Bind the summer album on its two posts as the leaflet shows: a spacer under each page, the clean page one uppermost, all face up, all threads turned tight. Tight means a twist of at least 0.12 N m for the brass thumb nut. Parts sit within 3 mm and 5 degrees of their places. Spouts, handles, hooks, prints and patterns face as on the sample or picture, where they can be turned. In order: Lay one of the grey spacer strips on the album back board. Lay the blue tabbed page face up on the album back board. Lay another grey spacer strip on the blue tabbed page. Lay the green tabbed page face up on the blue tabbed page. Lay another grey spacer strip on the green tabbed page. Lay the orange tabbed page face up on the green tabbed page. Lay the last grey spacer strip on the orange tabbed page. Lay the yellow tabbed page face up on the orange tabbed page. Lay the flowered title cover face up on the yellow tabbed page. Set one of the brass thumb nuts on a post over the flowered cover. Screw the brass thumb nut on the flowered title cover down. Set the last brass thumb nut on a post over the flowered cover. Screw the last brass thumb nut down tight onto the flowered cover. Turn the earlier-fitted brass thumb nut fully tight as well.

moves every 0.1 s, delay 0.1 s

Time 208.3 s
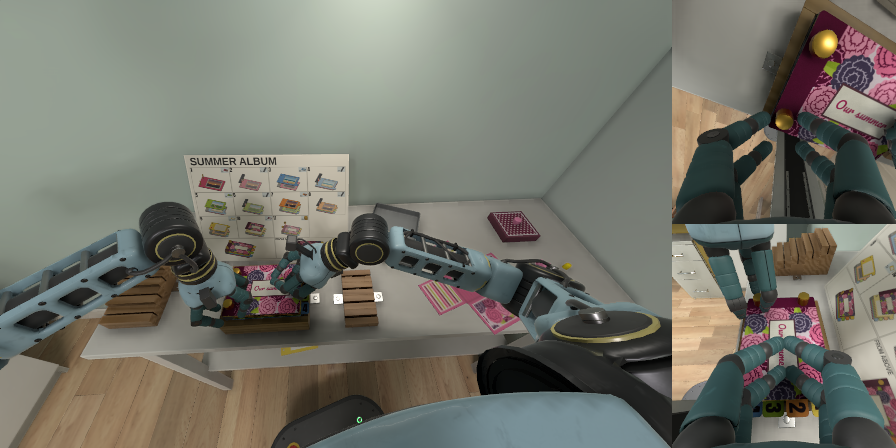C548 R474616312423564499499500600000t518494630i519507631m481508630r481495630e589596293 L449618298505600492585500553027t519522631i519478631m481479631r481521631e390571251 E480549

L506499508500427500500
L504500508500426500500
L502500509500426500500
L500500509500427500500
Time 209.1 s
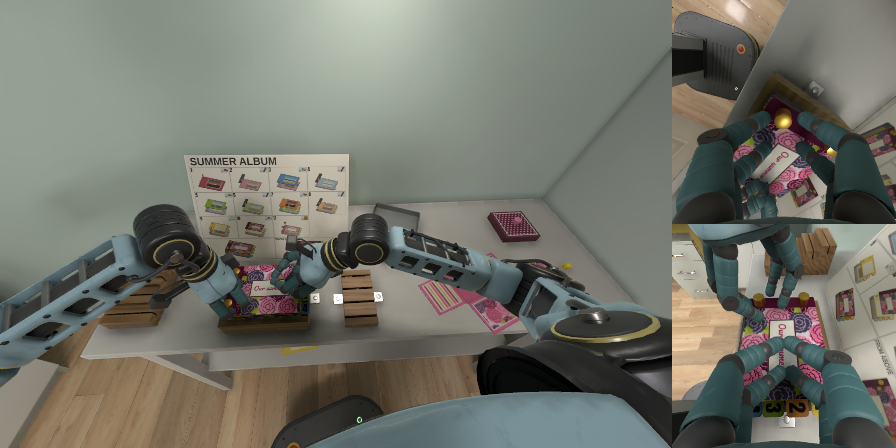C548 R474616312423564499499500600000t518494630i519507631m481508630r481495630e589596293 L450618304507600507433499574027t519522631i519478631m481479631r481521631e391576249 E480549

L497499502500467500500
Ri500497498 Lt500496500r500496500
Lt500496500i500505500m500504500r500496500
Lt500496500m500504500r500496500
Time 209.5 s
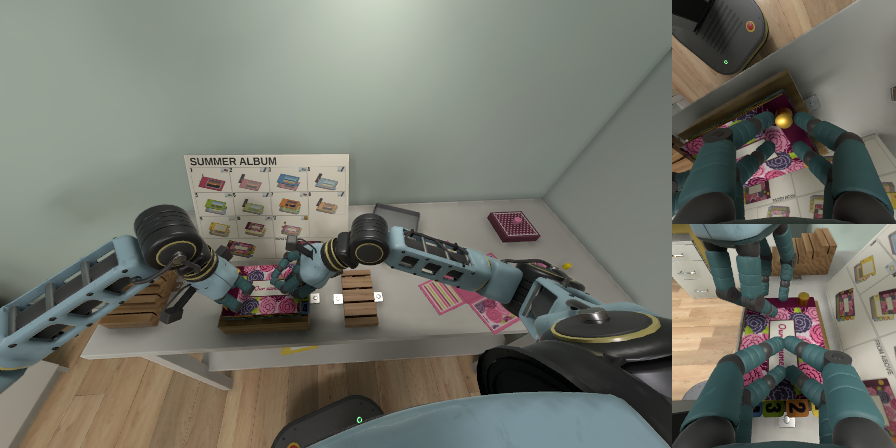C548 R474616312423564499499500600000t518494630i519507630m481508630r481495630e589596293 L449618305504600509410500544018t519517631i519483631m481483631r481517631e391578249 E480549

Lt500499499i500503499m500503499r500497499
Lt500496499i500508497m500506498r500493498
Lt500495498i500509496m500507497r500493497
L500500499500503500500t500494498i500510496m500507497r500493497
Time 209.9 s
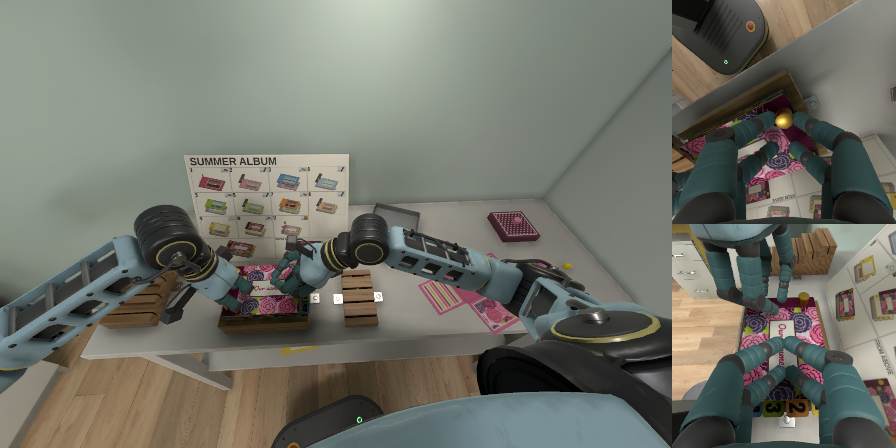C548 R474616312423564499499500600000t518494630i519507630m481508630r481495630e589596293 L449618305504600509410500544015t519515630i519485631m481488629r481512630e391578249 E480549

L501500498500515500500r500495498
L503500497500530500500i500510497m500503500
L505499495500549500500
L505499493500562500500t500496499i500508498m500500501r500500501
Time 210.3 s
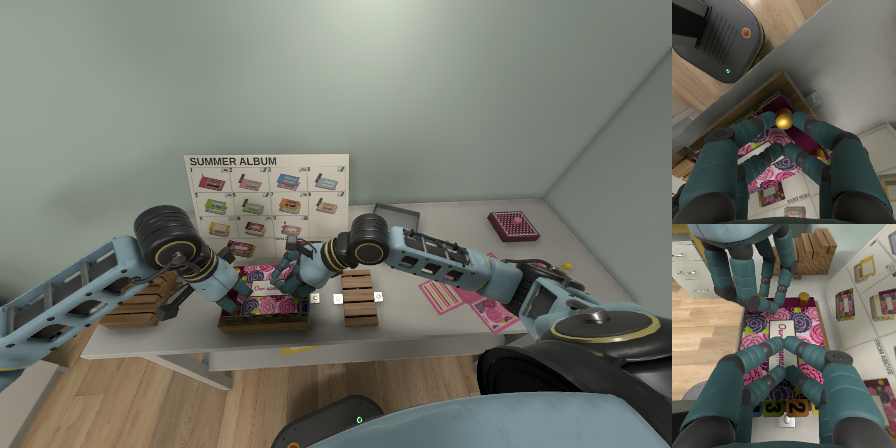C548 R474616312423564499499500600000t518494630i519507630m481508630r481495630e589596293 L450618304506600507427500568013t519515630i519485631m481493628r481507628e391577249 E480549

L504499491500570500500t500495499i500509497m500501500r500499500
L503500490500572500500m500501499
L501500490500573500500i500510496
L499500490500573500500
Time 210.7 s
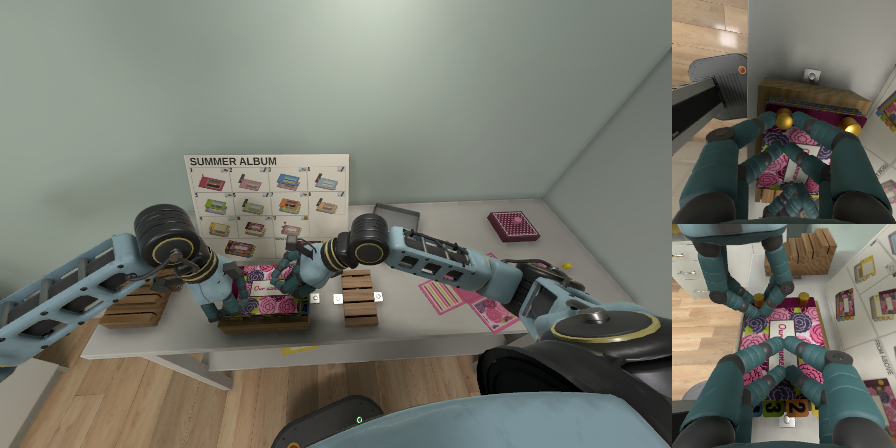C548 R474616312423564499499500600000t518494630i519507630m481508630r481495630e589596293 L451618301509600500503500600013t519515631i519485631m481493628r481507628e390574250 E480549

L496499490500574500500
L495499491500574500500
L493500493500574501500
L492500494500573501500
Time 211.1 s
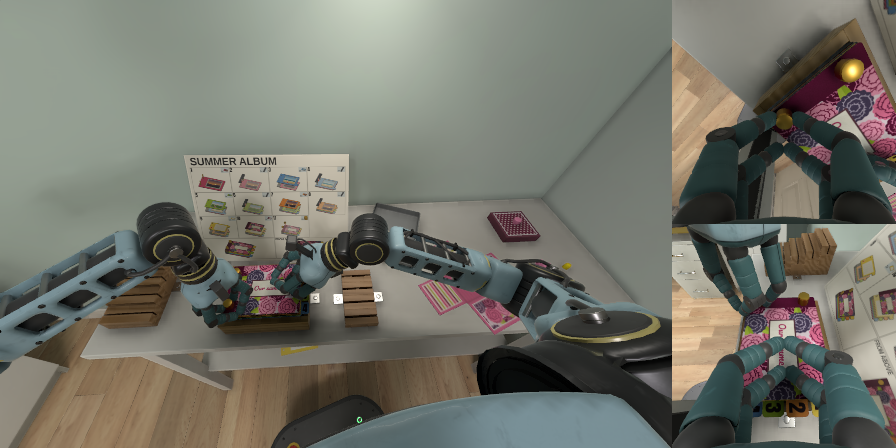C548 R474616312423564499499500600000t518494630i519507630m481508630r481495630e589596293 L449618298507600493572500570013t519515631i519485631m481493628r481507628e390572250 E480549

L491500496500573500500
L490499498500573500500
L490499501499573500500
L491499503500573500500
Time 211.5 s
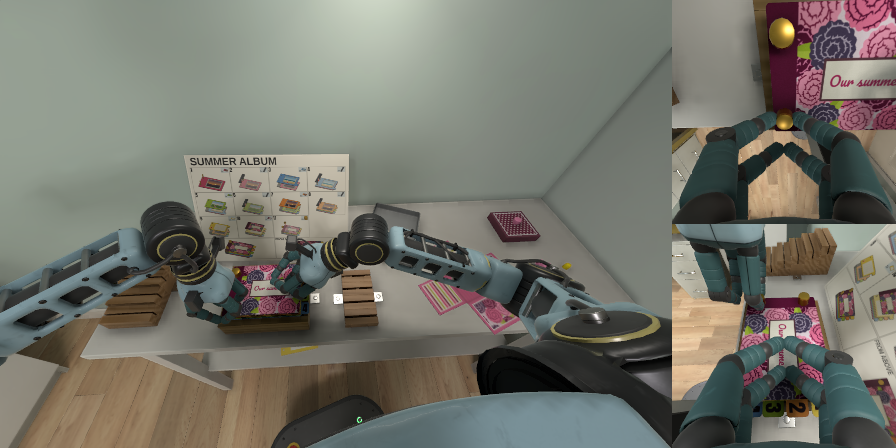C548 R474616312423564499499500600000t518494630i519507630m481508630r481495630e589596293 L446618297498600491598500479013t519515631i519486631m481493628r481507628e390569252 E480549

L492500504500573500500
Rt500504498i500492497m500493497r500507496 L493500505500574500500t500493498i500508498m500502500r500498500
Rt500508496i500487494m500488494r500513493 L495500507500574501500t500494498i500508497r500497499
Ri500487493m500488493r500512493 L495501507500573501500
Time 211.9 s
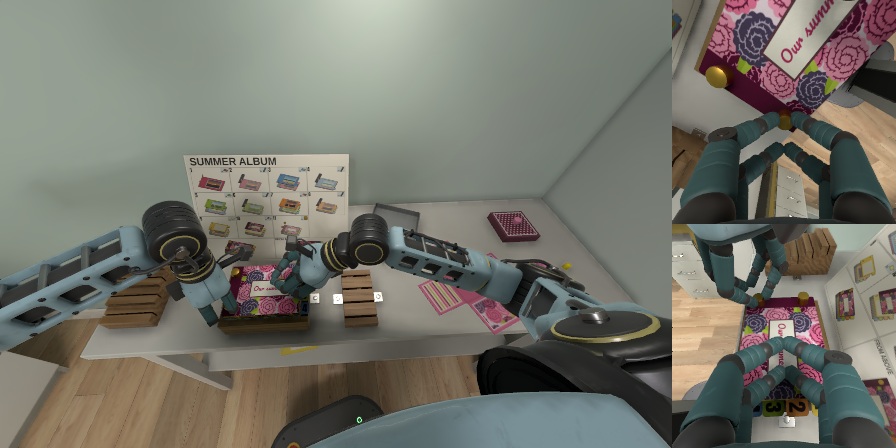C548 R474616312423564499499500600000t518494630i519505629m481507629r481496629e589597293 L443618299492600495555500417009t519513630i519488630m481493628r481507628e389567252 E480549

Rt500504498i500494496m500493496r500506496 L497501508500573501500t499496499i500509497
Rt500498500i500502500m500501500r500498500 L498501508500572500500t499497499i500507498m500501500r500499500
Ri500502500m500502500r500498500 L500501507500564501500i500506498m500501500r500500501
Rt500496501i500504502m500507502r500493502 L500501506500552500500t499497499i500506498m500499500r500501500
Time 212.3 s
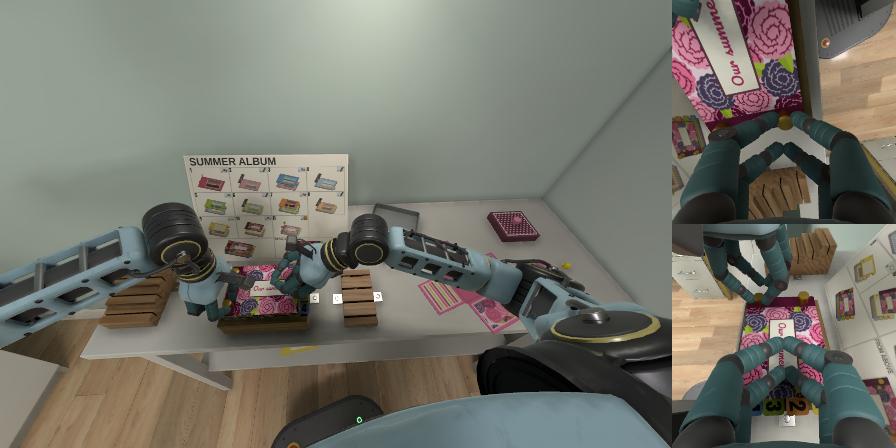C548 R474616312423564499499500600000t518493630i519506629m481508629r481495629e588597293 L443618303491600504463500407011t519514630i519487631m481493629r481507629e388564253 E480549

Ri500504502 L499501504500532500500r500501500
Rm500507502r500493502 L498501503500516500500i500506498
Ri500500501m500504502r500496502 Lt499495499i500509497m500502500r500499500
Rt500500501i500498500 Lt500493498i500511496m500503499r500497499
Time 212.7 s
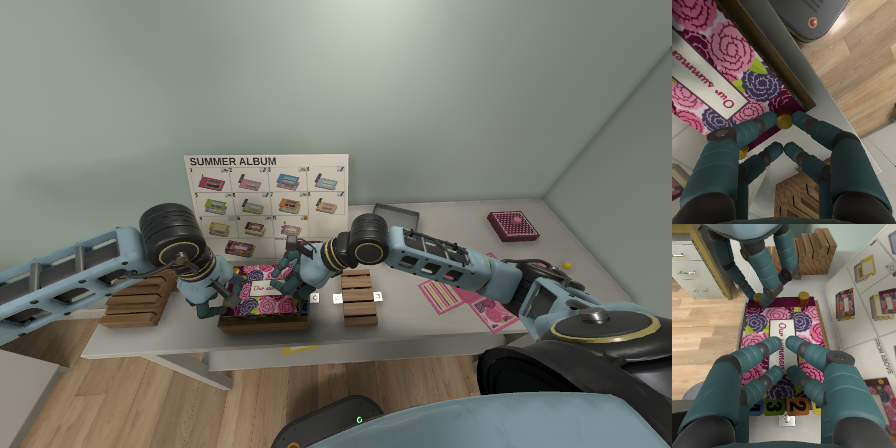C548 R474616312423564499499500600003t518490630i519510631m481511630r481491630e589597294 L443618304493600506438500421014t519515631i519486631m481492629r481508629e388563253 E480549

Rt500501501i500497500m500501502r500498502 Li500512496m500504499r500496499
Rt500499500i500498499m500502500r500498500 Li500511496m500502499r500498499
Rt500501499i500497498m500499499r500501499 Lt500496499i500507498m500501500r500499500
Rt500500499i500500499r500500499 Lt500499500i500501500m500500499r500501500
Rt500499500i500504500m500501501r500498501 Lt500502500i500498500m500498500r500502500
R500501499t500497500i500506501r500497501 L500500499t500504500i500496500m500496500r500504500
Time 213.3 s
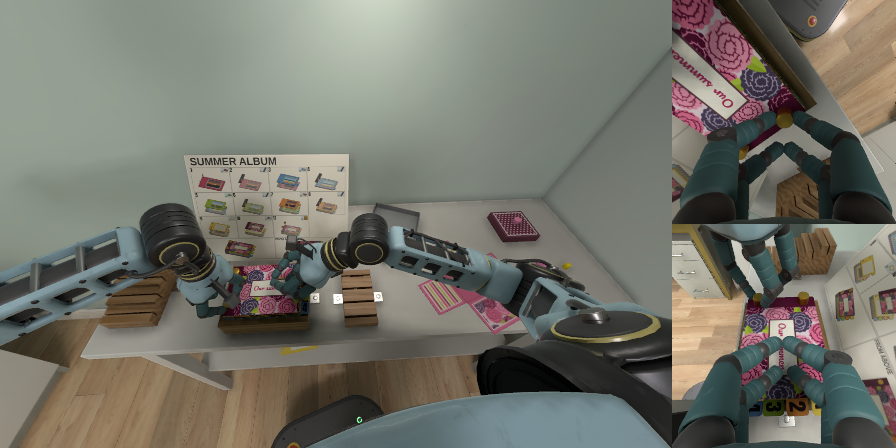C548 R474616312423564499499500600001t518490630i519507630m481511630r481491630e589596293 L443618304492600506438500422016t519516631i519485632m481492629r481508629e388563252 E480549

Rt500498501r500497502 Lt500507500i500494500m500491501r500509501
Rm500502502r500497502 Li500494500m500490502r500510502
Lt499502500m500491502r500509502
Rm500501502 Lm500494501r500506501
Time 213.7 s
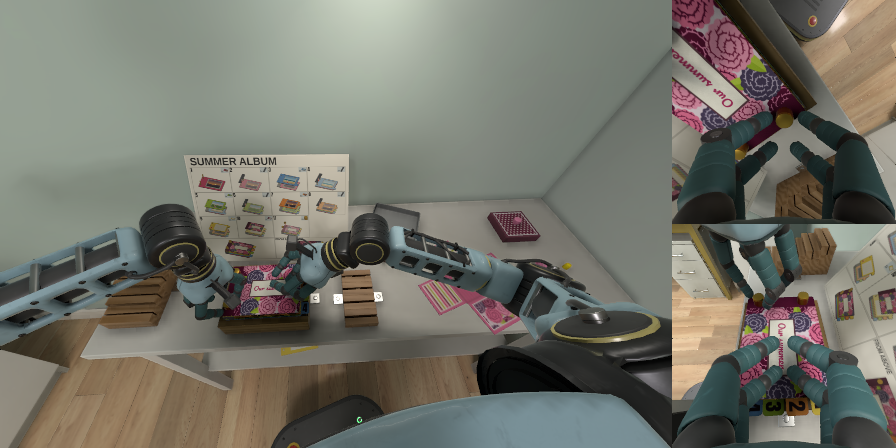C548 R474616312423564499499500600008t518488631i519512631m481511630r481490630e589596293 L443618304492600506438500421027t519523632i519479631m481484630r481516630e388563252 E480549

Rm500502502r500496502 L500500499500496500500m500496501
R499502499 L499500497500483500500r500503500
R499503499 L498500495500468500500
Rm500503501r500496501 L497500493500451500500i500501500m500499500
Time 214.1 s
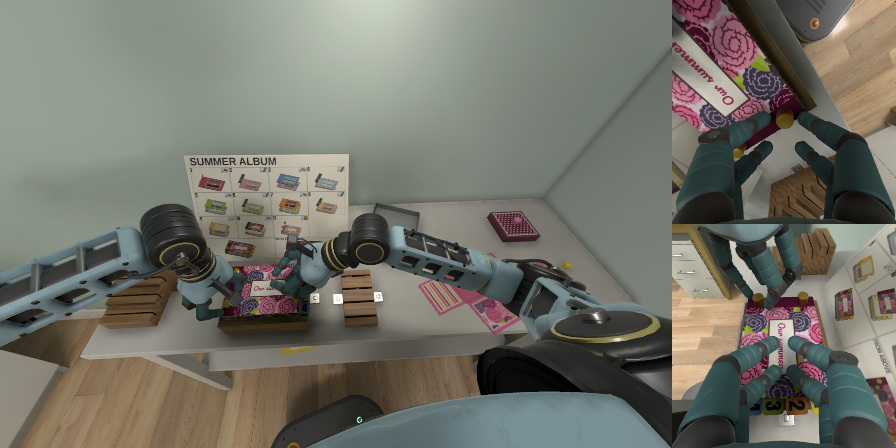C548 R474615312423564500499500600008t518488631i519512631m481510631r481490631e589596293 L443618303492600505452500412028t518522631i519478631m481479631r481521631e388563252 E480549

R499504499 L498500491500440500500
R499505499 L499500490500434500500
Rm500504501r500496502 L501500490500432500500
L503500491500432500500
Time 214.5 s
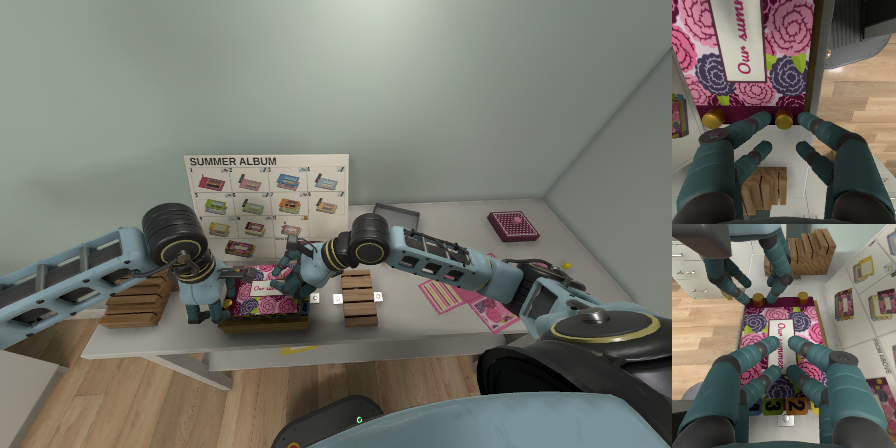C548 R474616312423564500499499600008t518488631i519512631m481510631r481489631e589596293 L443618301491600499514500401027t518522631i519479631m481479631r481522631e389565253 E480549

Rr500495502 L505500492500432500500i500499500
Rm500504502 L506500493500432500500e501504500
L507500494500432500500
Rm500505502r500494502 L508500496500432500500
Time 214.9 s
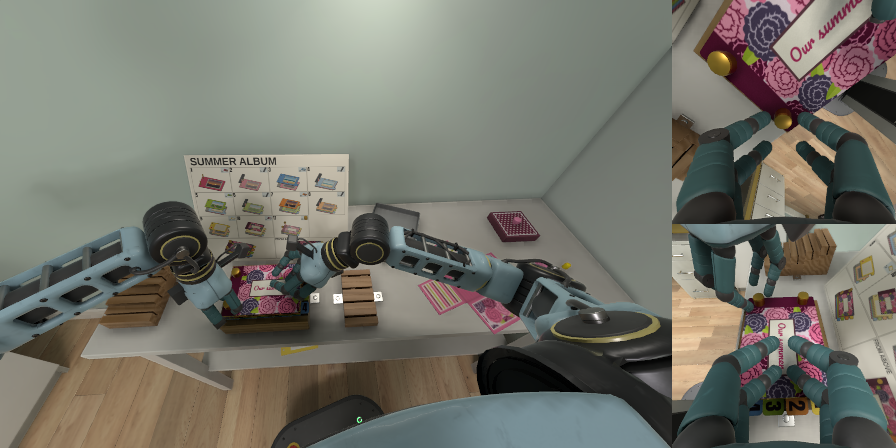C548 R474615312423564500499500600008t518488631i519512631m481510631r481490631e589596294 L445618298495600492587500451027t518522631i519478631m481479631r481522631e389568253 E480549

L509500497500432500500
Rr500494502 L509500499500431500500
L509500501500431500500
Rm500506502r500493503 L508500503500431500500
